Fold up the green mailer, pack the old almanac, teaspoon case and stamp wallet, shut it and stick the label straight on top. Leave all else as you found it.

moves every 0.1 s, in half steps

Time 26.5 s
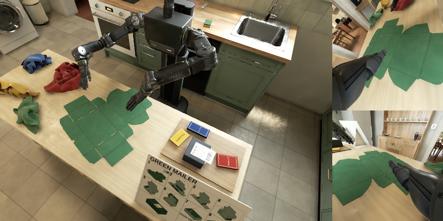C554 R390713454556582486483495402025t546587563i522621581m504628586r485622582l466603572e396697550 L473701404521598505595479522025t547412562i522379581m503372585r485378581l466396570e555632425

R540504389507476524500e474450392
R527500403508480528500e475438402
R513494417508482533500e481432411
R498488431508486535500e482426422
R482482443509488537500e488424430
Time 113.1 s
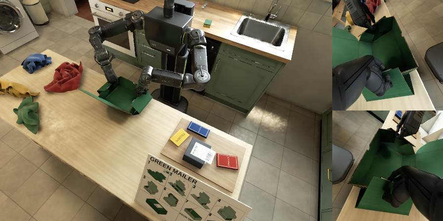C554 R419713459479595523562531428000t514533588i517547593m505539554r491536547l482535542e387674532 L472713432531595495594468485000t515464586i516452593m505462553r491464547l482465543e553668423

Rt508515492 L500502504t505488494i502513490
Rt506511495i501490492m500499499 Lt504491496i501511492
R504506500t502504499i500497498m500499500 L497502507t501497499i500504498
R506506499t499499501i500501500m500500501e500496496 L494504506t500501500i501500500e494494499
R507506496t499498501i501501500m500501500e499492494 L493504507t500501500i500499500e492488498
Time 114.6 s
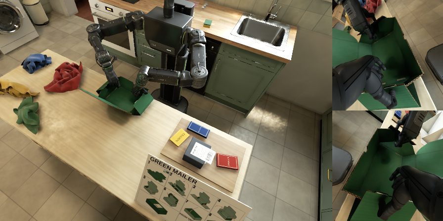C554 R422714456480595524562531428038t512502591i513569591m505537562r491534555l482533549e386668529 L467714433531595495594468485036t511496591i513431592m505464562r491466553l482467548e549661422

R507502496t502501500r500500501l501500501e501490490 L493502504t502500497r500500502
R507502496t502502500e501490490 L493502504
R507502496t502503500e501490490 L493502504t502498497r500500501
R507502496t503504500e501490490 L493502504t502498497r500500501
R507502496t503504500e500492493 L492502502499500503500t502498497
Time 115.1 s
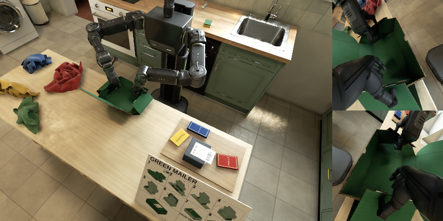C554 R423714455480595524562531428036t514504592i513569591m505537562r492534556l482533550e386665528 L466715434531595495594468485035t513494591i513431592m505464562r491466555l482467550e547660422

R506504494491500494500t502504500e499500506 L490504504503500512500t501498497
R506506494483500487500t502503500e496506521 L486506504505500523500e524532501
R506508494481502484500t500503500 L484510505505500527500e525538503
R507512493481500484500 L484512508504500526500t499499498e524536504
R507516493483500484500 L484516508504500521500t498500498
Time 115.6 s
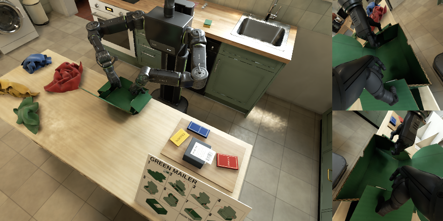C554 R425714453488598514563519425032t517508591i513569591m505537562r492534556l482533550e385665531 L462715435518598497597482485032t515491591i513431592m505464562r491466555l482467550e550664423

R506520494484500486500t499501501 L483518506504502518500
R506522494484500486500 L483520506504502518500
R506524494484500486500t498499502 L483520506504500518500t498501498
R506526494484500486500t498497502 L483522506503500517500t497502499
R505526492488500488500t497496502 L483524506502500515500
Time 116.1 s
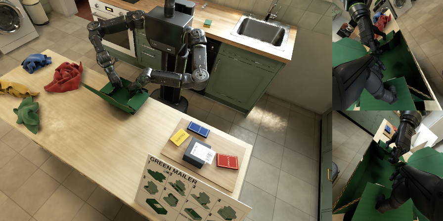C554 R428715451497600503565505424028t518512591i513569591m505537562r492534556l482533550e385668534 L458716437505600499599495484029t514489590i513431592m505464562r491466555l482467550e552668423

R503528493t496494502 L483526506502500511500t497503499
R501530494t496492503 L484528505t497504499
Rt495490503 L488526500t497504499
R496522498t494488503 L493522497
Rt494487502 Lt497504499
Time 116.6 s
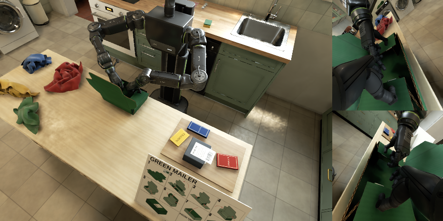C554 R430717450499600501564501424027t518514591i513569591m505537562r492534556l482533550e385669534 L455717439501600499599499484030t513490590i513431592m505464562r491466555l482467550e550670424

Rt494485502 Lt497504499
Rt494485501
Rt493484501 L499518494t497505500
Rt493484500 L505504490
R489524502t494483500 L513486483
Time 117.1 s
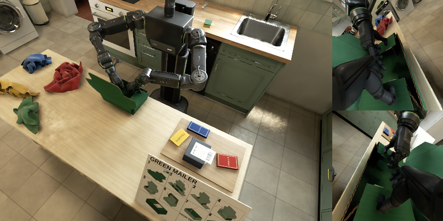C554 R431716450499600501564501424029t517511592i513569591m505537562r492534556l482533550e385669534 L455717439501600499599499484031t512490591i513431592m505464562r491466555l482467550e550670424

Rt495483500 L527468472504502510500
Rt495483500 L538454463504502518500
Rt495484500 L551448452505504527500t501500499
Rt499491501 L562450443507504534500
Rt500493501 L569454437509504537500t502499499
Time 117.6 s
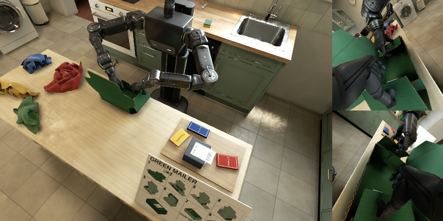C554 R430717450498600502564502423039t513501591i513569591m505537562r492534556l482533550e385669534 L464707430486599502597514483035t510494591i513431592m505464562r491466555l482467550e566669425

Rt502494501 L571460435510502539500t502499500
Rt503496501 L568470439508502540500t502498500
Rt503497501 L569482444508500540500t501498500
Rt503498501 L568498451508500540500
Rt503499501 L571510454508498540500
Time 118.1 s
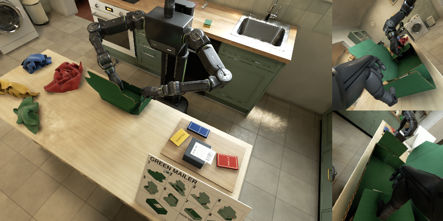C554 R430717450498600502565502424039t514501592i513569591m505537562r492534556l482533550e385669534 L480701417457590508588544483032t512491591i513431592m505464562r491466555l482467550e587673433

Rt503500501 L571520459508496540500e558538549
Rt503501501 L566524462507494538500e547536546
L545518474505496527500
hold
hold
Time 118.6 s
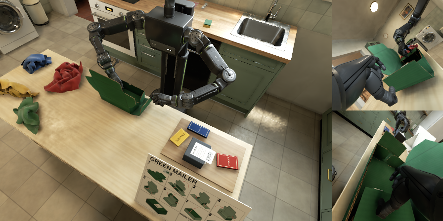C554 R430717450498600502565502424036t515504592i513569591m505537562r492534556l482533550e385669534 L491704411437577511576564487032t512491591i513431592m505464562r491466555l482467550e596680442

hold
hold
hold
hold
L497502499
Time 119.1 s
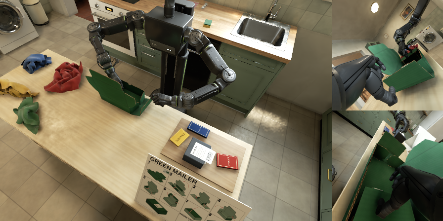C554 R430717450498600502565502424036t515504592i513569591m505537562r492534556l482533550e385669534 L491704411437577511575564488032t512491591i513431592m505464562r491466555l482467550e596680442

hold
hold
hold
hold
Lt501501503i500497504m500500504r500500501
Lt502506509i501491510m499497517r500502510l501502505
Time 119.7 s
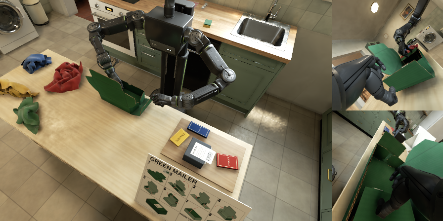C554 R430717450498600502565502424036t515504592i513569591m505537562r492534556l482533550e385669534 L491705410437577511576564488032t513491592i513430593m505464563r491466556l482467550e596680442

Lt502513512i502485512m498480536r499493532l501500521
Lt499517509i503487508m498454538r496463545l498480538
Lt501513503i504490502m499455524r498443534l494454534
Lt499506500i503496500m500467507l494450516
Lt499502500m500484500r501479501l496463497
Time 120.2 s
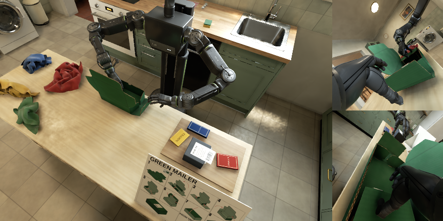C554 R430717450498600502565502424036t515504592i513569591m505537562r492534556l482533550e385669534 L491705410437577511576564487081t514510603i517411604m503415606r489415603l477423591e596680442

Lr501492499l500487495
Ll500493496
Ll500496498
hold
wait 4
Rt502499502
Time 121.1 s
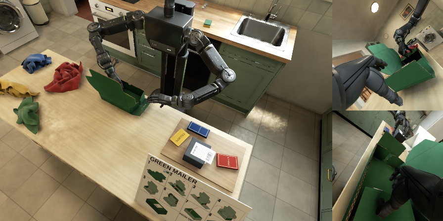C554 R430717450498600502565502424036t515504592i513569591m505537562r492534556l482533550e385669534 L491705410437577511576564488081t513510603i518411604m503410606r490410603l476412586e596680442

hold
hold
hold
hold
hold
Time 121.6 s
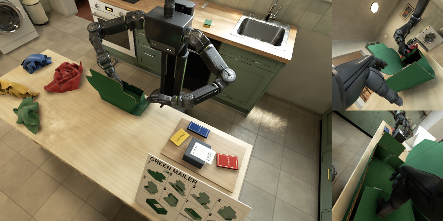C554 R429717450498600501565502424035t516505592i513569591m505537562r492534556l482533550e385669534 L491705410437577511576564487081t513510603i518411604m503410606r490410603l476412586e596680442

hold
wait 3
Rt501499502
hold
hold
hold
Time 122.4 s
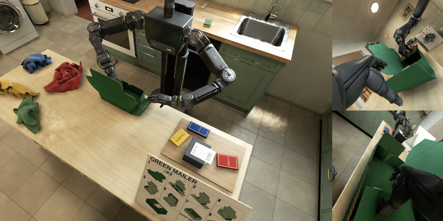C554 R429717450499600501565502424035t516506592i513569591m505537562r492534556l482533550e385669534 L491705410437577511576564487081t513510603i518411604m503410606r490410603l476412586e596680442

hold
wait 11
Rt500499502
Lt500495501i500504501m500502500r500501500l500501501
L499514503501498506500t500488501i500510501m500507500r500507500l500505503
L496532505502498515500t500484501i500514501m500512500r500511500l500509505
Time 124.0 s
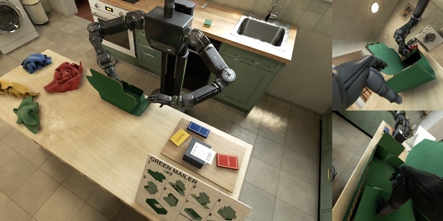C554 R429717450499600501565502424034t515506592i513569591m505537562r492534556l482533550e385669534 L491705410436576511575565488079t513505604i517416605m503413605r490412603l476413586e596681442

L495546508503496520500i500512500m500511500r500511499l500509504e492560529
L494550509504496521500t500495500i500504500m500511500r500511500l501510504e487574536
L493552511504496521500t500498500i500503500m500505500r500504500l500502501e480578540
L487552513505496523500t500499500i500502500m500505500r500504500l500504501e472580543
L474548518503498520500t500494500m500499500e463576539
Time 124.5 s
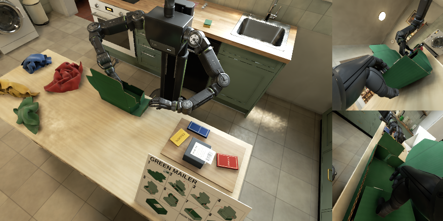C554 R429717450499600501565502424034t515506592i513569591m505537562r492534556l482533550e385669534 L490715412424564511563577491055t513494605i517427605m503427606r490426602l477424591e593696450

L458544523501498513500t500491500i500504500m500499500r500505500l500505500e455568534
L446532526t500501500i500501500m500501500r500501500l500501500e452556525
L440522528t500503500i501501500l500499500
L442512528t500505500
L448504527500500500500
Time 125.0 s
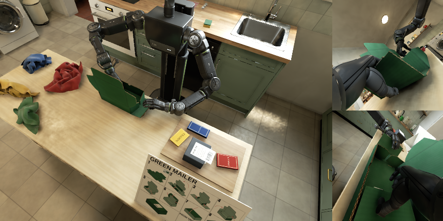C554 R429717450499600501565502424034t516506592i513569591m505537562r492534556l482533550e385669534 L480722417420559510559581492051t513492605i518428605m503427606r490428602l476427592e583708455

Rt500499502 L463500520
hold
Lt503491501i499502500m500501500r500503500l500503500
L490502506t504480500i499508499m500504499r500506500l500506500
Rt501500502 Lt505467498i499514499m500507499
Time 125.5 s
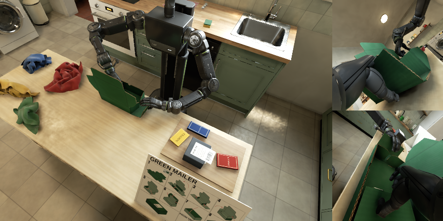C554 R430717450498600501565502424035t515506592i513569591m505537562r492534556l482533550e385669534 L475722420421560510560580492060t508502604i517431605m503429605r490431602l477430592e581708454

L491502505t506461495i500515498m500508498
L499498503t506466496i500508499m500504499
L511492498t505475497i500501500m500502500r500503500l500501500
L519478493t503507501i500486502m500494502r500495500l500495500
L527462490t503514501i500485502m500493502r500494500l501494500
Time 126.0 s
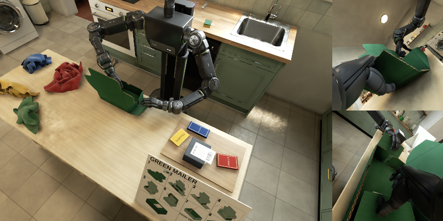C554 R429717450499600501565502424034t515506592i513569591m505537562r492534556l482533550e385669534 L477721419421560511559580492031t512481604i517440605m503435605r490434602l476431592e583707454

L523464491t502517501m500494501
Lt500507500
L503494498t499500500
hold
R500500500500500500500
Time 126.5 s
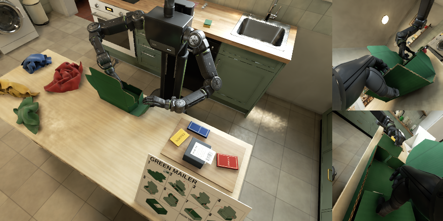C554 R429717450499600501565502424033t516507592i513569591m505537562r492534556l482533550e385669534 L480716418420559511559581492053t513494605i517429606m503429606r490429602l477426592e585705454

hold
hold
hold
hold
Rt500500501
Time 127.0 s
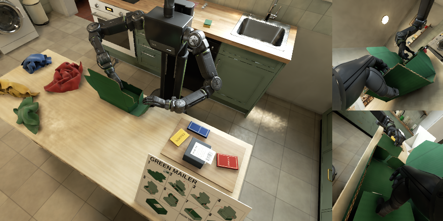C554 R429717450498600502565502424034t516506593i513569591m505537562r492534556l482533550e385669534 L480716418420559511559581492052t512493605i517429606m503429606r490429602l477426592e586705454

hold
Rt500501500 L503500501
R499508503 L519490493499494498500
R499512503 L541482482498490497500
R499514503 L560484472500484496500
R501516502t499500501 L567496468501482497500
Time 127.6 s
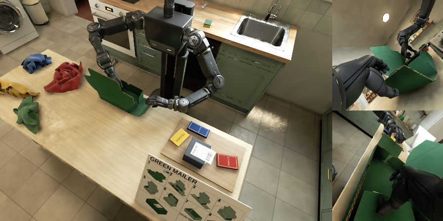C554 R429717450498600502565502424033t516507592i513569591m505537562r492534556l482533550e385669534 L486714415421561506560580495052t512493605i517429606m503429606r490429602l477426592e591703455

L561516470501484497500
R500514500 L548532475499486498500e524498520
L528546485499490498500e507508519
L512552493e496518517
L502538499500496500500
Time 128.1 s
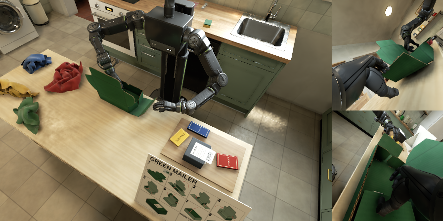C554 R429718450498600502565503424033t516507592i513569591m505537562r492534556l482533550e385669534 L495721410421562498562579501052t512493605i517429606m503429606r490429602l477426592e595703460

Rt499499502
hold
hold
L483500510500506500500
L467500518500512500500
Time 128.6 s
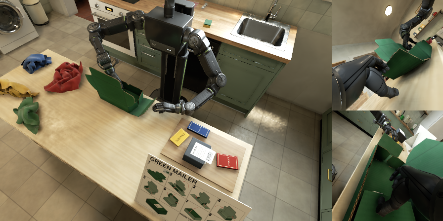C554 R429718450498600502565503424033t516507592i513569591m505537562r492534556l482533550e385669534 L494723411421561499561579501052t512493605i517429606m503429606r490429602l477426592e594705461

L457496522500514500500
L458490519500514500500
L460486520501512502500
L462484519501510502500
L463488520499508503500
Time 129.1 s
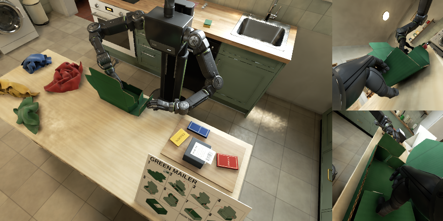C554 R429717450498600502565503424033t516507592i513569591m505537562r492534556l482533550e385669534 L485721415421561506561579495052t512493605i517429606m503429606r490429602l477426592e588706457

L465488519499508503500
L465492519499506503500i501499499e479502489
L467492518501506502500
L475494513501504502500
Li501498500
